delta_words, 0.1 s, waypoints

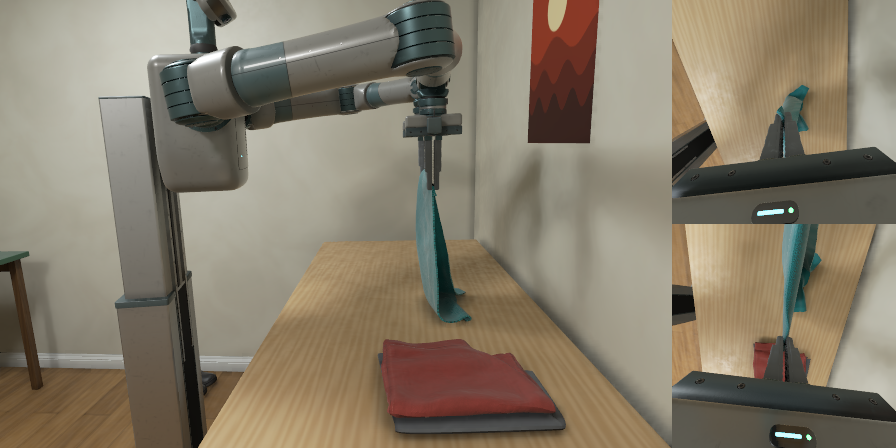R 232 107 1046, 0 100 0, 99 0 -13, 5. L 265 107 1296, 0 100 0, 99 0 -13, 5. Base. Camera 1276, -1 18 98, 100 4 0

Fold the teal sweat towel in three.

R left 45 down 34 away 6 tipaway 0 close 1 L left 45 down 34 away 7 tipaway 0 close 4 B500500500
